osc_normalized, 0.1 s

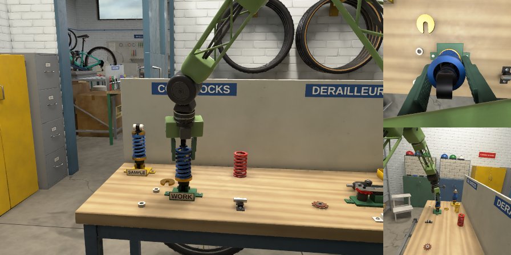R 805 167 125, 20 -14 -97, -55 -83 1, 50. Base. Camera 86 773 429, 73 -65 -21, -67 -75 0

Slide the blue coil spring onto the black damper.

[0.001, -0.001, -0.006, 0.000, 0.000, 0.000, -0.38, 0.000, 0.000, 0.000]
